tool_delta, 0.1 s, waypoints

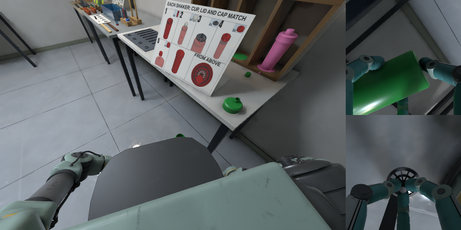R 347 923 134, 8 100 5, -93 9 -36, 7, tips 0 -12 146, 10 5 146, -10 5 146. L 2 739 301, 77 34 54, -36 93 -7, 58, tips 0 33 146, 33 -20 146, -34 -21 146. Base. Head -15 52. Camera 1163, 0 79 61, 100 0 0

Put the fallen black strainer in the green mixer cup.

R499497470500500500493t500507496i491494494m509495495 L496472490500500500485t499489497i463511484m538510483 B500499500
